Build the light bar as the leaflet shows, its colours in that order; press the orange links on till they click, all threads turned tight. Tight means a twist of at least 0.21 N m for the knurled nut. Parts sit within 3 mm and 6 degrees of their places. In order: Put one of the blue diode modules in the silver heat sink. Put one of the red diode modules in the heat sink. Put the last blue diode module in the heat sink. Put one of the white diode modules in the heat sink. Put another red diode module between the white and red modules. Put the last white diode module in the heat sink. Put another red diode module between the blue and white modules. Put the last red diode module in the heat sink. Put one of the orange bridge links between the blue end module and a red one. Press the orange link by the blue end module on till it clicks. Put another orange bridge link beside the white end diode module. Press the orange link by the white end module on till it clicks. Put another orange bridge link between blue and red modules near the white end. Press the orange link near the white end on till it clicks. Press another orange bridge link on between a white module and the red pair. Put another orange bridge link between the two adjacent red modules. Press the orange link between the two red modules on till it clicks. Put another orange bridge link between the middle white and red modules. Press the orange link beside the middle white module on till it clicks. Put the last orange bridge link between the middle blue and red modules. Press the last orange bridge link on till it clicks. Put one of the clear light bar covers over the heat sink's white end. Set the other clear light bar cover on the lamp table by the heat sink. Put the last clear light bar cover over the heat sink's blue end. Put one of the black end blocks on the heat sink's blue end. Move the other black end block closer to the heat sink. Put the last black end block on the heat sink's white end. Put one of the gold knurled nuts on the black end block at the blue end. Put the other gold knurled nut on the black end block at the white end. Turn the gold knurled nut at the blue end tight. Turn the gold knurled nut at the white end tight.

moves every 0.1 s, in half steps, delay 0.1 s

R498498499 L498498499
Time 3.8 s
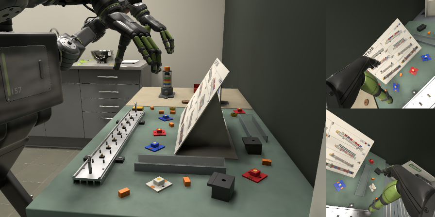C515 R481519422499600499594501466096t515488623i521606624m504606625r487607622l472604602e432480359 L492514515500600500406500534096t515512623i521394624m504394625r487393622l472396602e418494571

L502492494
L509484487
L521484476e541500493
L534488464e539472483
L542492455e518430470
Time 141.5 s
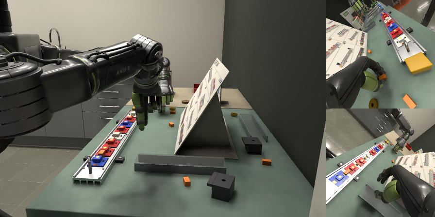C515 R484557421500600498495501600026t515526624i523567625m506568625r490540566l479539560e448519336 L497584550500600500491500600009t515465624i524441626m506441625r490459556l478459551e427526562

L469440475500454500500e427464559
L458454463500448500500
L452472455500444500500
L448482450500440500500
L447488448500438500500
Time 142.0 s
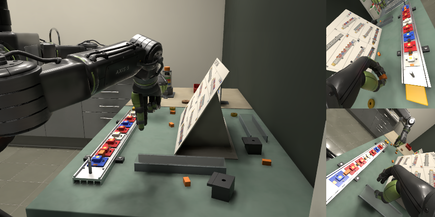C515 R484557422500600499495501600026t515526624i523567625m506568625r490540566l479539560e448518336 L489571542500600501450499587009t515465624i524441626m506441625r490458556l478458551e407518576

L450494448500440500500
L450496448497442500500
L448498450497444500500e469486508
L448500450497444500500e483494504
L447504448500446500500e499510502
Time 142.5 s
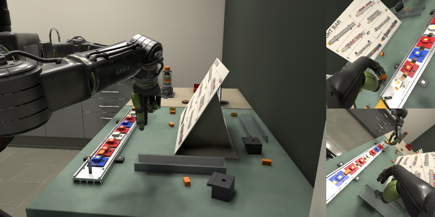C515 R484557421500600498495502600026t515526624i523567625m506568625r490540566l479539560e448518336 L475570528500600500412500547008t515465624i524441626m506441625r490458556l478458551e392514581

L450512451500450500500
L468518467498466499500
L488524487498484499500
L497518497
hold
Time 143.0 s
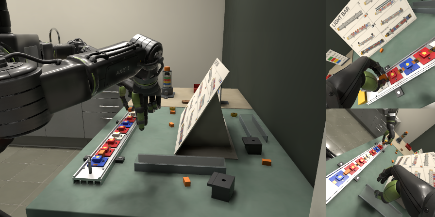C515 R484556421500600499495501600026t515526624i523567625m506568625r490540566l479539560e448519336 L465575518500600500401500513008t515465624i524441626m506441625r490458556l478458551e393517581

hold
hold
hold
L499500502500498500500
L500504503500494500500
L500508500
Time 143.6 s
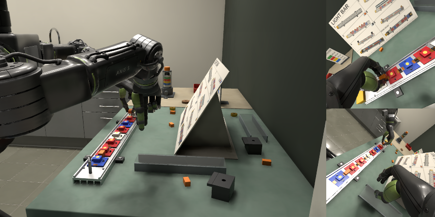C515 R484557421500600499495501600026t515526624i523567625m506568625r490540566l479539560e448519336 L465576518500600500401500511008t515465624i524441626m506441625r490458556l478458551e394518581

L498510499
L497510500
L497508500
L500508500t503481493i497511496r500499500
L500510500
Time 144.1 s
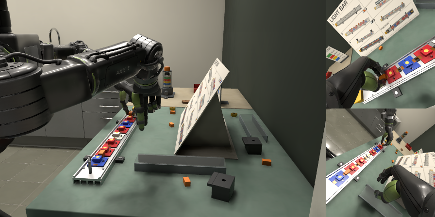C515 R484557421500600498495501600026t515526624i523567625m506568625r490540566l479539560e448519336 L465579518500600500401500510008t515465624i524441626m506441625r490458556l478458551e394519581

L497510500
L496510499
hold
hold
hold
L497500497t502486495i499508497m500507497
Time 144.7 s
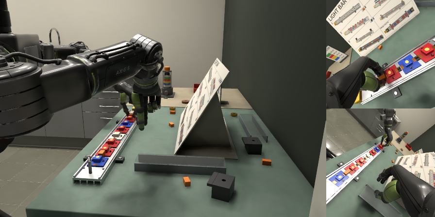C515 R484557422500600498495502600026t515526624i523567625m506568625r490540566l479539560e448519336 L465581518501600500400501510008t515465624i523441625m506441625r490457556l478458550e395520580

L496498499499502502500t501495499i500503499m500502499
L487498499t500501500i500499500m500499500
L479498500t500503500i500497500m500497500
L482500500t500506500i499496500m500496500
Lt500508500i499495499m500496499r500500503l500501503
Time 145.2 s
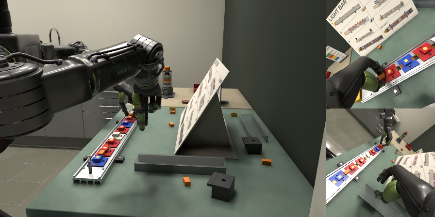C515 R484557421500600498495501600026t515526624i523567625m506568625r490540566l479539560e448519336 L464580518500600500401500511014t515466624i524436626m506436626r490457556l478458550e393520581

L494500498m500497499r500501504
L500496497i500499499r500502507l501502506
L501488498r500501504l500501503
L499480502r500499503
L490476502i501501500m500502500r500500502l500500502
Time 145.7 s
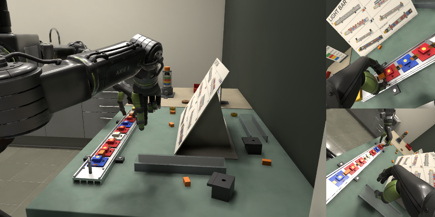C515 R484557421500600499495501600026t515526624i523567625m506568625r490540566l479539560e448519336 L464579518500600500401500511027t515474624i523432625m507431625r490459563l478460556e393520581

L482480503r500500502
L482494503
L486506501r500501501l501500502
L493512502r500501501
L497512500
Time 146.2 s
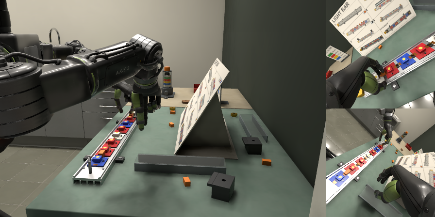C515 R484557421500600499495501600026t515526624i523567625m506568625r490540566l479539560e448519336 L460577519500600499401500511026t515474624i524433625m506433625r490459565l479461559e390519582

L497514500r500500501
L496518502502500501500
Lm500498501
Li500498501m500497502
hold
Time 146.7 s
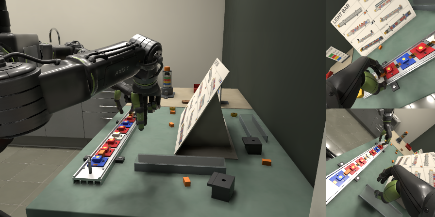C515 R484556421500600499495501600026t515526624i523567625m506568625r490540566l479539560e448519336 L461578518502600500401502511024t515474624i524434624m506435624r490460566l479460559e389519582

Li500497501m500496502
Li500497502
L496520502i500496502m500495502
L496522502m500495503
hold
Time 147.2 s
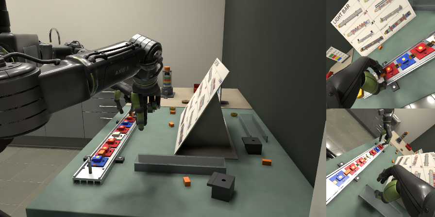C515 R484556421500600499495501600026t515526624i523567625m506568625r490540566l479539560e448519336 L461578518503600500401503511024t515474624i523434625m506434624r490460566l479460559e389520582

Lm501495503
L496522505i500495502m501494503
hold
L495520503
L497510503i500494501m501493502
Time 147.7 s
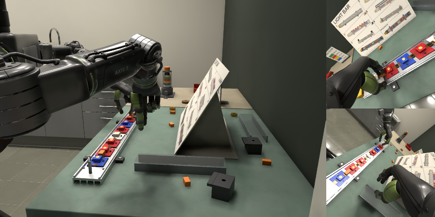C515 R484556421500600499495501600026t515526624i523567625m506568625r490540566l479539560e448519336 L460578518503600500401503511025t515474624i523434626m506434625r490460566l479460559e389520582

L498494506m501494502
L505462518500494506500i501495500
Re502500501 L515434534500488503500i501500499m500499500e490468502
L525434556502482501500i500503499m499504498
L535452578502480501500i500504499
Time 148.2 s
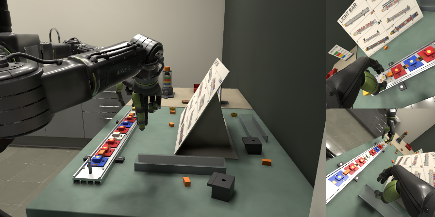C515 R484556422500600498495502600026t515526624i523567625m506568625r490540566l479539560e448519336 L463568524500600500400500505030t515474624i524429626m507428627r490460566l479460559e388516582

L540472591500478503500m500503499
L543486594499476502500
L543496594500476500500m500501500
L542504592500476500500
L541516589500476500500
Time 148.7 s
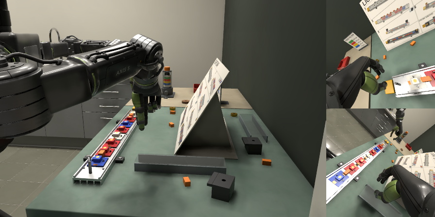C515 R484557422500600498495502600026t515526624i523567625m506568625r490540566l479539560e448519336 L474563550498600499402498483026t515474624i524433625m506432625r490460566l479460559e384514583

L540530585502478501500
L531552567502482501500e521508497
L520566544500486500500e515512498
L510556522500490500500e513512498
L500538506
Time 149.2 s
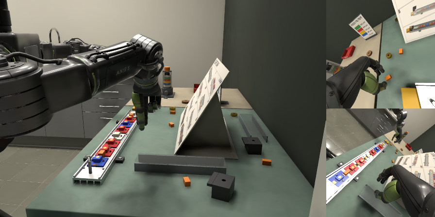C515 R484557422500600498495502600026t515526624i523567625m506568625r490540566l479539560e448519336 L483575568497600499406497467026t515474624i524433625m506433625r490460566l479460559e388516582

L498514499
hold
hold
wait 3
L500498497
hold
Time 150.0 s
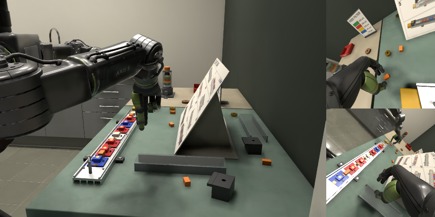C515 R484557422500600498495502600026t515526624i523567625m506568625r490540566l479539560e448519336 L483580569497600499407497465026t515474624i524433625m506433625r490460566l479460559e389518582

hold
hold
L500500497500500497500
L501504496501498496500
L504510495501496496500
L504516495501498496500
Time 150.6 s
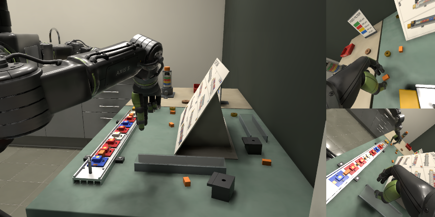C515 R484557422500600498495502600026t515526624i523567625m506568625r490540566l479539560e448519336 L483581568499600499407499464026t515474624i524433625m506433625r490460566l479460559e389518582

L501520496
L498520499501500498500
L499516502
L498510499
hold
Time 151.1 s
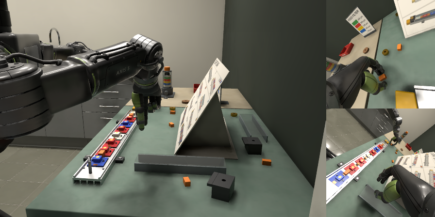C515 R484557422500600498495502600026t515526624i523567625m506568625r490540566l479539560e448519336 L484586568500600500407500463026t515474624i524433625m506433625r490460566l479460559e390520582

L498498499
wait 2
Lt500496500i500504500m500505500
L499496502
L499494502i500504500m500505500
Lt500497500i500505500m500505500
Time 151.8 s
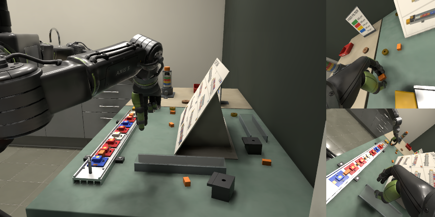C515 R484557422500600498495502600026t515526624i523567625m506568625r490540566l479539560e448519336 L484587568500600500407500463020t515471624i524436625m506436625r490460566l479460559e390520582

Lt500497500m500505500
L498498499t500497500i500505500m500505500
Lt500497500i500505500m500506500
Lt500501500i499505500m500501499
Lt500493498i499502499m500503498r500500499
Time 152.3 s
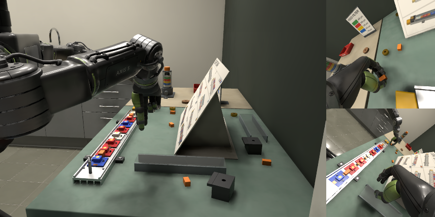C515 R484557422500600498495502600026t515526624i523567625m506568625r490540566l479539560e448519336 L484586568501600500407501463011t515469625i524442626m506443626r490460566l479460559e390520582

Lt501484495i498505498m500506497r500500497l500500498
Lt502477492i498507496m499509495
Lt502480493i498508496r500500497l501500497
L498496499t502480493i499510496m499511495r500500497
L498484499r500500497l501499498
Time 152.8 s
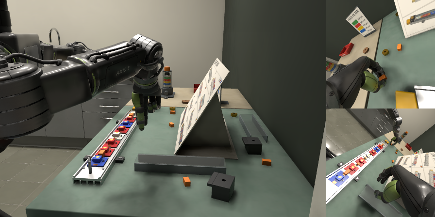C515 R484557422500600498495502600026t515526624i523567625m506568625r490540566l479539560e448519336 L484586568500600500407500463009t515466624i523442625m506443625r490460563l479460557e390520582

L497468497500502500500m500510496r500500497l500500498
L492444485502506501500
L487424470502510501500i498509497r500499497l500500498
L481428443500516500500
Re502500501 L472444420500518500500r500499498l500499498e496480502
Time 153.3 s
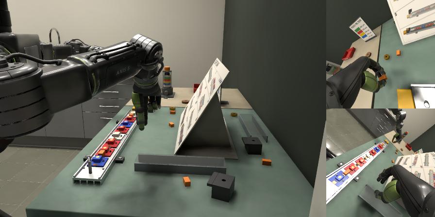C515 R484557422500600498495502600026t515526624i523567625m506568625r490540566l479539560e448519336 L483573563500600500405500469009t515467624i524443625m507443626r490459559l479460554e388518582

L467462407500520500500e504486498
L467478404500520500500r500499498l500499498e511492496
L465488403500520500500e517496496
L467492402500522500500e524494494
L467498402499522502500m498511495r499499499
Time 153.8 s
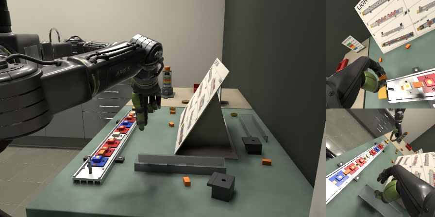C515 R484556422500600498495502600026t515526624i523567625m506568625r490540566l479539560e448519336 L474566537501600501401501488009t515467624i524443625m507443626r490458556l478459551e389514582

L465500400499522502500
L467502402500520500500
L467510402500518500500
L472528414499516502500
L476540431497514500500
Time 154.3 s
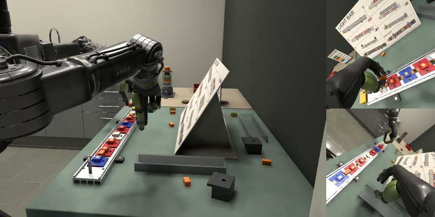C515 R484557421500600498495501600026t515526624i523567625m506568625r490540566l479539560e448519337 L466568510500600501400500507008t515467624i524443625m505444625r490457556l478459551e401514578

L485540460e527520487
L493532486500502500500e514510493
L497516500
L497504503
hold
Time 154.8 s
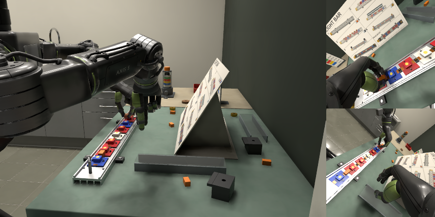C515 R484557421500600498495502600026t515526624i523567625m506568625r490540566l479539560e448518336 L463576502500600500401500511008t515467624i524443625m505444625r490457556l478459551e409518575

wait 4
L499498502
hold
hold
L499498502
L503500503500502500500
L506502502500504500500
L503506503
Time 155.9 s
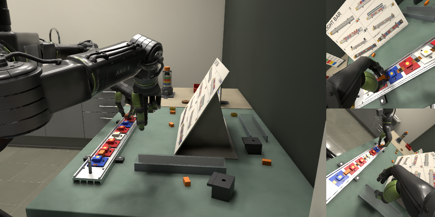C515 R484557421500600499495501600026t515526624i523567625m506568625r490540566l479539560e448518336 L464576503500600500401500512008t515467624i524443625m505444625r490457556l478459551e408518575

L502508501
L500508500
L497510500
L497510500
L497510500
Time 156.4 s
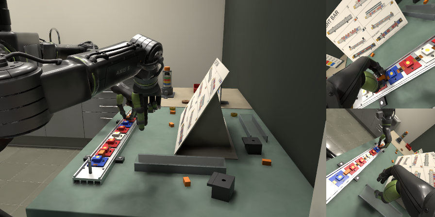C515 R484557421500600499495501600026t515526624i523567625m506568625r490540566l479539560e448518336 L465579503500600500401500513008t515467624i524443625m505444625r490457556l478459551e408520575

L497514500
L497498500
hold
hold
hold
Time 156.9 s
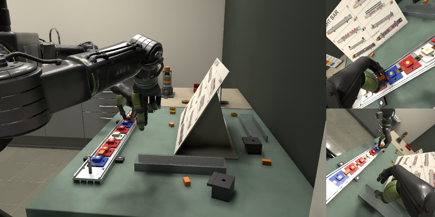C515 R484557421500600499495501600026t515526624i523567625m506568625r490540566l479539560e448519336 L465579503500600500401500513009t515467624i524443625m505444626r490457556l478459551e408520575

hold
hold
L498498499
L498498496
L498500496
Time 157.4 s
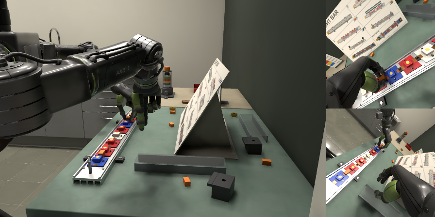C515 R484557421500600499495501600026t515526624i523567625m506568625r490540566l479539560e448519336 L465579503500600500401500513008t515467624i524443625m505444626r490457556l478459551e408520575

L501500498
L502502501
L503500503
L503500505
L502500507
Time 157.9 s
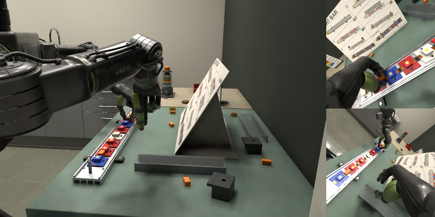C515 R484556421500600499495501600026t515526624i523567625m506568625r490540566l479539560e448518336 L465580503500600500401500513008t515467624i524443625m505444625r490457556l478459551e409520575

L499500507
L499498507
L498500506
L496500505
L495500503t500480493
